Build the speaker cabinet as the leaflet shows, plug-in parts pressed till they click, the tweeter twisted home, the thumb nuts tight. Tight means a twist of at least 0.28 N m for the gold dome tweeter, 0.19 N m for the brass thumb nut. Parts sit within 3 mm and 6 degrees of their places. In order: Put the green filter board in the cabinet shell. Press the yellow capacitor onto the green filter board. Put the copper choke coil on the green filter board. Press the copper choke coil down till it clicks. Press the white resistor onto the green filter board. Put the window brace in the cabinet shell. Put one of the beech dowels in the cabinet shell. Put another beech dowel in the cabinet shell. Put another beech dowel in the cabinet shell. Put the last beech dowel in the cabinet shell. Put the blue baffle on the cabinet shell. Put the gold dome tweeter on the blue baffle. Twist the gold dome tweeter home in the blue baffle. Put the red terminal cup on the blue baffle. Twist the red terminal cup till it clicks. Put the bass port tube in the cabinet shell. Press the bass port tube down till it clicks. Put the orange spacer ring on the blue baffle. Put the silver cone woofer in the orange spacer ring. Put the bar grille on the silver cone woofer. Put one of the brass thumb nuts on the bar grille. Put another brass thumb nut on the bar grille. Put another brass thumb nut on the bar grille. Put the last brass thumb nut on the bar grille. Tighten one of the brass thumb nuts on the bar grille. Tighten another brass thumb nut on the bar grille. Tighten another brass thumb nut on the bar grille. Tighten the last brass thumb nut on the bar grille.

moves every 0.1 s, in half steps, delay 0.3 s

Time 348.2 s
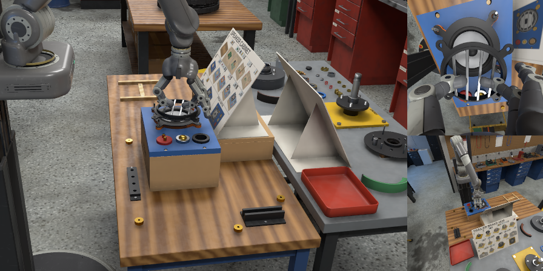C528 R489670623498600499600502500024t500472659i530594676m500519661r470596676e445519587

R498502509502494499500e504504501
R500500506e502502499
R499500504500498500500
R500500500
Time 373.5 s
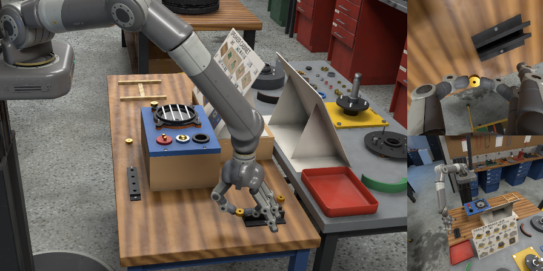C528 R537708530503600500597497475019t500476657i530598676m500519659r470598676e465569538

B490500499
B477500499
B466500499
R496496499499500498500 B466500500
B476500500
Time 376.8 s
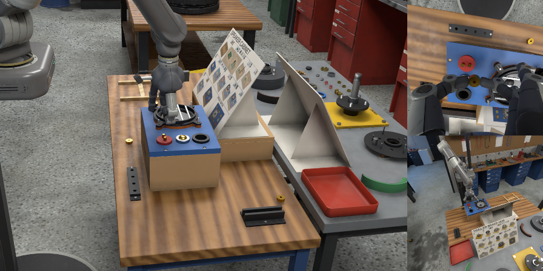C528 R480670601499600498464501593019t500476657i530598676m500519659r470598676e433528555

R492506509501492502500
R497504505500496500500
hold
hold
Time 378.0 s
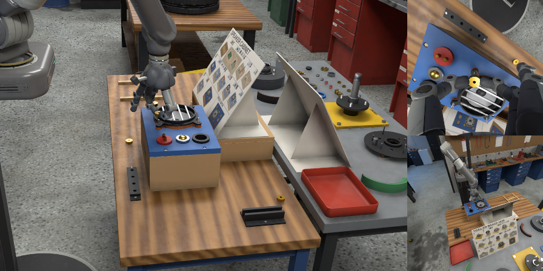C528 R473675613499600498435501576019t500476657i530598676m500519659r470598676e438531561

R500510500
R500506500
R500504500
hold
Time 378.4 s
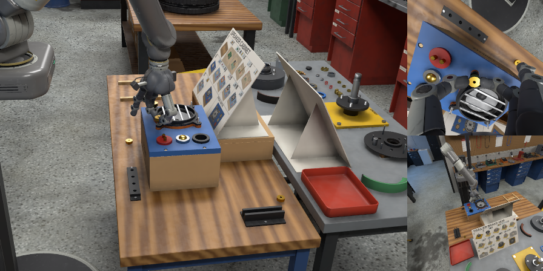C528 R473679613499600498436501577019t500476657i530598676m500519659r470598676e440533561

hold
hold
hold
hold
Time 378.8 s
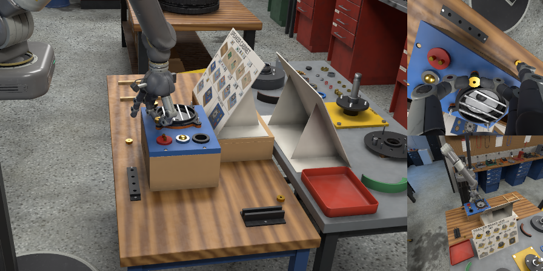C528 R473680613499600498436501576019t500476657i530598676m500519659r470598676e441533561

Rt500503499m500494498
R500498500t500499500m500499500
Rt500498500m500501500
R500496500t500497500m500503500
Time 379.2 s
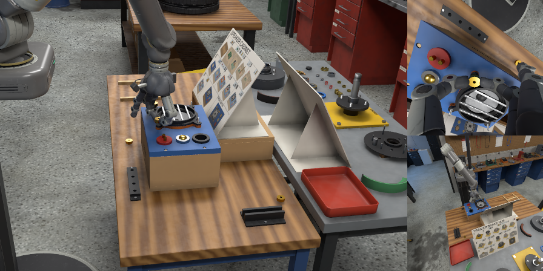C528 R473680613499600498436501576019t500476657i530598676m500519659r470598676e441533561

R500486500t500497499m500504499
R500474500t500497500i500502499r500502499
R498474501t500499500i500513492m500503500r500513492
R500480500i500519488m500502501r500519488
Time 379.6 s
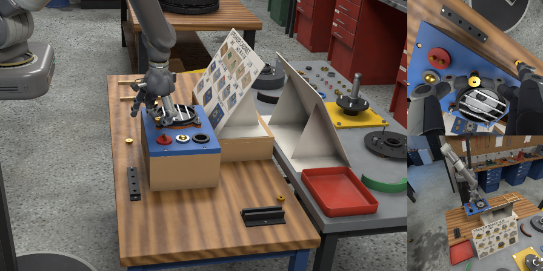C528 R473680613499600498436501577023t500474658i530598676m500521660r470598676e441533561

R500488500i500519487m500502501r500519487
R500494500i500514490r500513490
Ri500509492m500501500r500509492
Ri500506495r500506495
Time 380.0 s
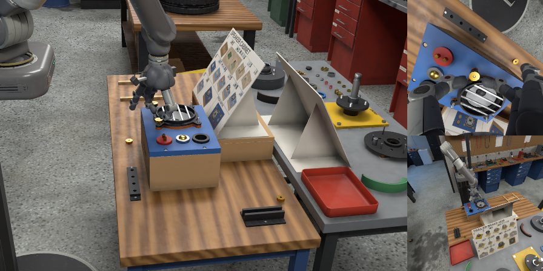C528 R473674613500600498436501576029t500472657i530608670m500524660r470608670e437530560

hold
Ri500502498r500502498
hold
hold
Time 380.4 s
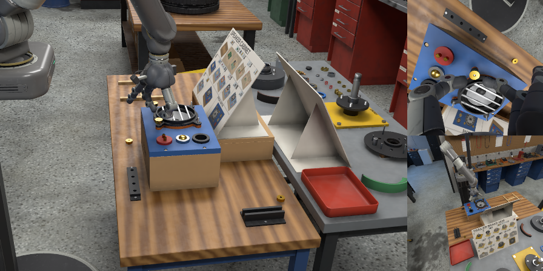C528 R473673613499600498436501577030t500472657i530621660m500525660r470621660e437529560

R500492500t500497500m500503500
R499484498
R499488498
hold
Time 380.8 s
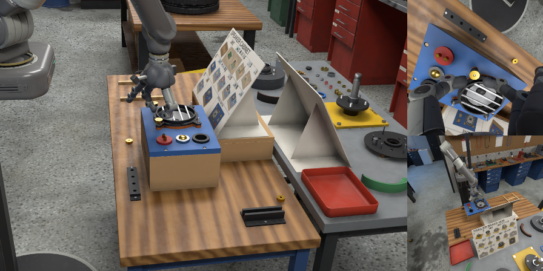C528 R473673613499600498436501577030t500472657i530624657m500525660r470624657e437529560

hold
hold
hold
B496500500
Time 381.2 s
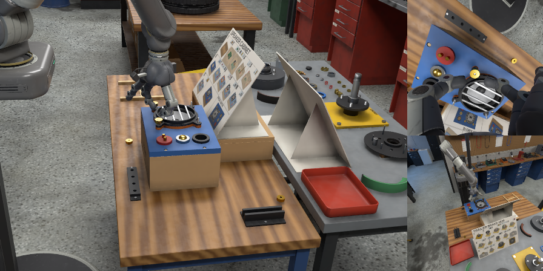C528 R473671613499600498436501576036t500469657i530624657m500528660r470624657e436528560

B483500500
B469500500
B460500500
B462500499
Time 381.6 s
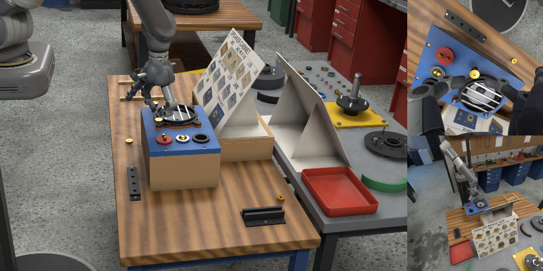C528 R472672612499600498436501576036t500469657i530624657m500528660r470624657e435528560

B473500499
B489500500
hold
hold
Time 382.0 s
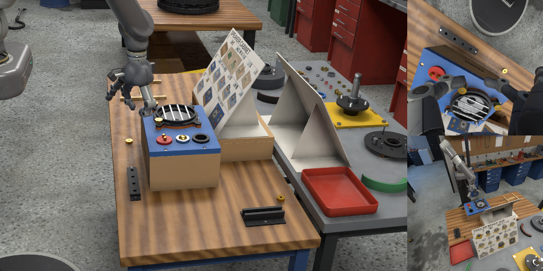C528 R457671610500600498436501577036t500469657i530624657m500528660r470624657e420528557

hold
hold
hold
hold
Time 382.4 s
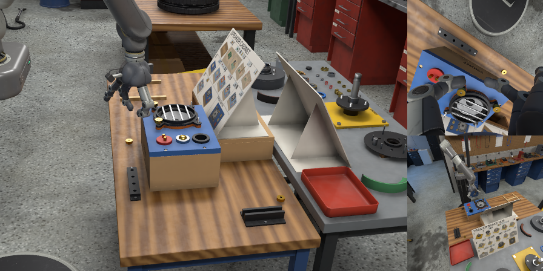C528 R455672609499600498436501577036t500469657i530624657m500528660r470624657e417528557

R497506511502504499500
R491516526501510498500
R487530546503516497500
R482544566505522496500
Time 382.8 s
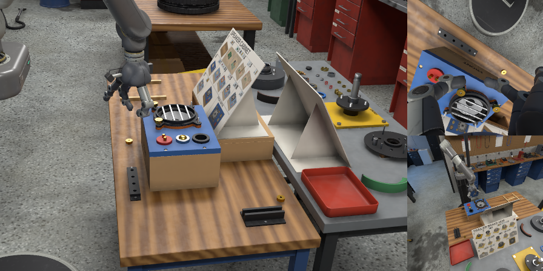C528 R455672610499600499436501577036t500469657i530624657m500528660r470624657e417528557

R478554578506526494500
R477560582506528492500e538526585
R476568578506528492500e536534591
R479574569506526492500e533540596
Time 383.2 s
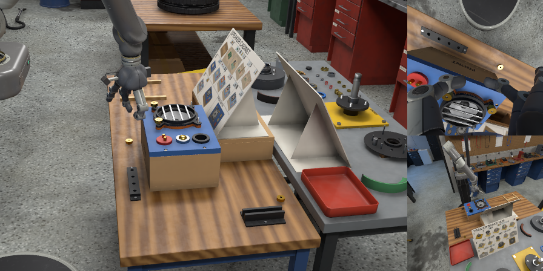C528 R452680621502600501448500585036t500469657i530624657m500528660r470624657e422531564

R481578562506522494500
R483582560505520494500
R486576550504516493500
R489562541502514493500
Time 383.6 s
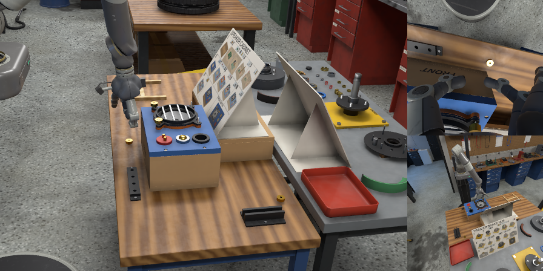C528 R447695638508600504467499594036t500469657i530624657m500528660r470624657e431539585

R493542525503510497500
R498524513
R500512506501502498500
R499506504
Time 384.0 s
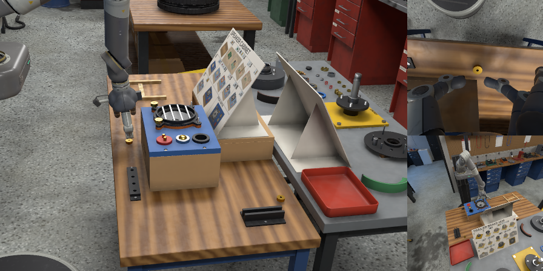C528 R444711648512599505478498598036t500469657i530624657m500528660r470624657e436552602

hold
hold
hold
hold
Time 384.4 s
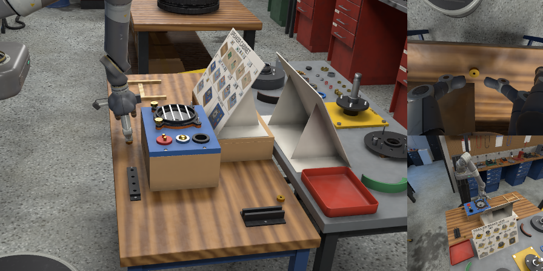C528 R443714650513599505480498598036t500469657i530624657m500528660r470624657e438556604

R501500502
hold
hold
R500510500
R502520499
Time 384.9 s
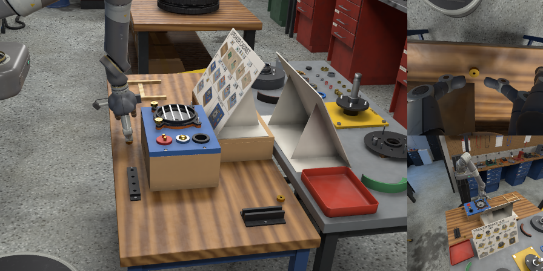C528 R443714650513599505480497598036t500469657i530624657m500528660r470624657e438556604

R502528499
R500532500
R500524500
R502512499
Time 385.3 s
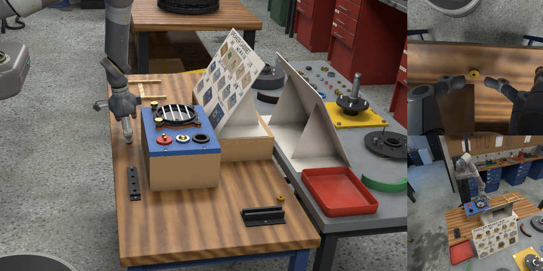C528 R444716650513599505480498598036t500469657i530624657m500528660r470624657e439558604

R500506500
hold
R500502500
hold
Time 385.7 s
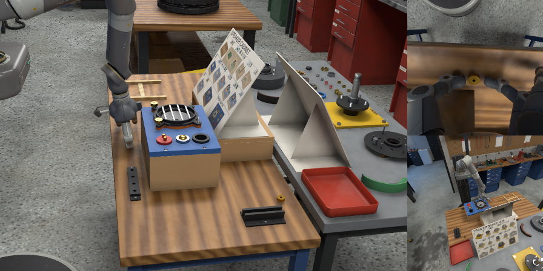C528 R444721650513599505480498598036t500469657i530624657m500528660r470624657e441562605

hold
hold
hold
Rt500507501m500495500
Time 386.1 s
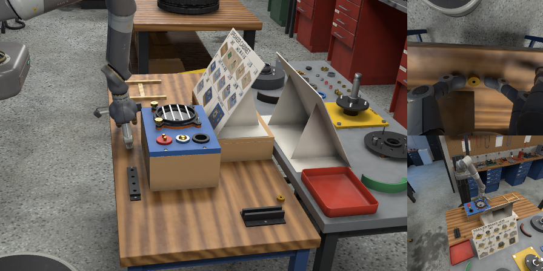C528 R444722650513599505480498598036t500469657i530624657m500528660r470624657e441563605

hold
Rt500506500m500495500
Rt500504500m500495500
Rm500495500
Rm500495500
Rt500499499m500498499
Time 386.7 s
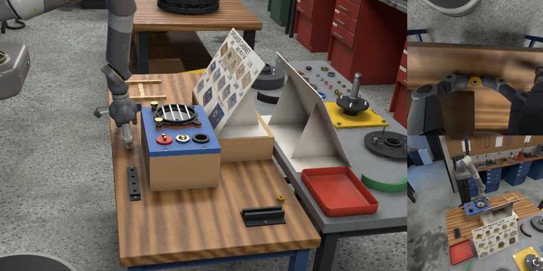C528 R444722650513599505480497598025t500475658i530624657m500523660r470624657e441563605

Rt500502498i500496504m500494497r500497503
Rt500505497i500493506m500490495r500494505
Rt500506497i500493506m500490495r500493506
R500496500t500508497i500492506m500489495r500492506
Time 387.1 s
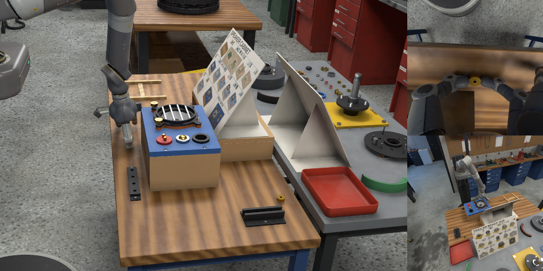C528 R444722650513599505480497598022t500475658i530624657m500521660r470624657e441563605

R500488500i500492506r500492506e500492492
R499484498i500492506r500492506
R499486498i500492505r500492505
R499490502i500492505r500492505
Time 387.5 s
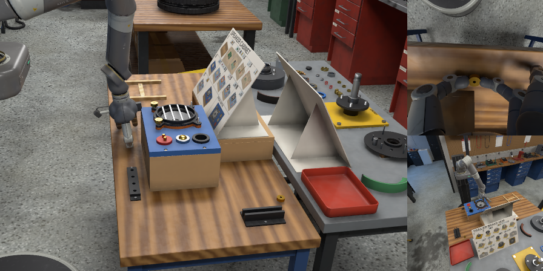C528 R444721650513599505480497598019t500476657i530616664m500519659r470616663e441563605

R499494502i500492505r500492505
R500496500i500492505r500492505
Ri500492504r500492504
Rr500492504
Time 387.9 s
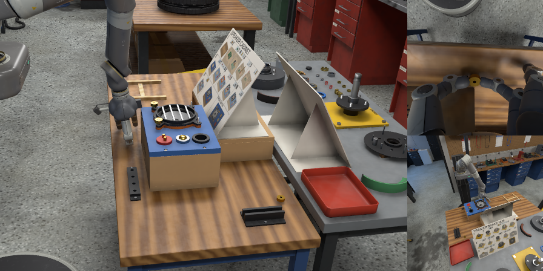C528 R444718650513599505480497598019t500477658i530607670m500519659r470607670e440561604

hold
Ri500496501r500496502
hold
hold
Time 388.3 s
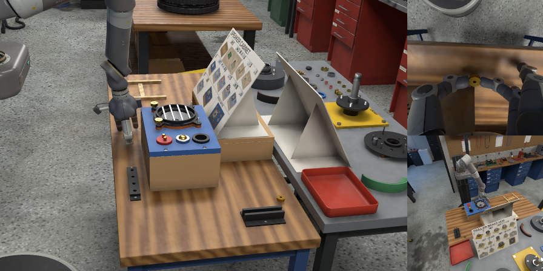C528 R444718650513599505480497598019t500477658i530598675m500519659r470599674e440560604

R500482500
R502460499
R506428500500498500500
R510400499
R521382500498494501500e456412451
